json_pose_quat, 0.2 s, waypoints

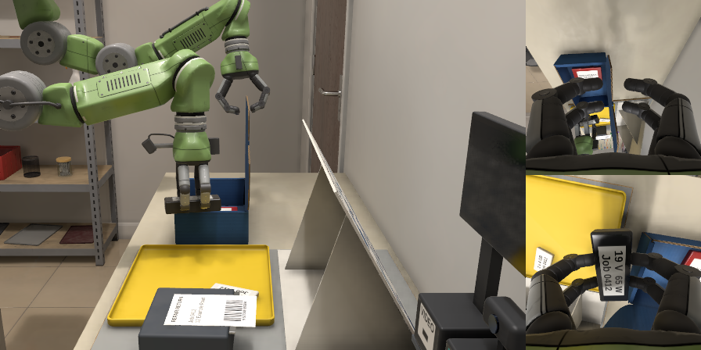R 484 -170 101, 1 -11 -99, -18 98 -11, 39, tips 18 -28 131, 18 27 130, -18 27 130, -18 -28 130. L 586 152 228, 13 -26 -96, 99 0 13, 26, tips 19 21 130, 18 -21 131, -18 -21 130, -18 21 131. Base. Camera 582 -1134 456, 4 96 -29, 100 -3 1
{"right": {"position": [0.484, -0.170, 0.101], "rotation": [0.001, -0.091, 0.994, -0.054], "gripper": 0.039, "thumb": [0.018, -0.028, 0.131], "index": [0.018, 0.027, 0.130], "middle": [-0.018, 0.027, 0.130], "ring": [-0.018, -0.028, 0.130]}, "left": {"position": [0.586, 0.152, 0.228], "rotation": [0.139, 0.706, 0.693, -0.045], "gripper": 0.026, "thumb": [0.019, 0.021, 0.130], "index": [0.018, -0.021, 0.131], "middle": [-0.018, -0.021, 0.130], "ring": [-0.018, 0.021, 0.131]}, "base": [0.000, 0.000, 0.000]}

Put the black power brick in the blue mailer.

{"right": {"position": [0.496, -0.114, 0.102], "rotation": [0.000, -0.052, 0.997, -0.058], "gripper": 0.024, "thumb": [0.018, -0.022, 0.128], "index": [0.018, 0.015, 0.126], "middle": [-0.018, 0.016, 0.126], "ring": [-0.018, -0.017, 0.126]}, "left": {"position": [0.585, 0.152, 0.228], "rotation": [0.140, 0.706, 0.693, -0.045], "ring": [-0.018, 0.020, 0.130]}}
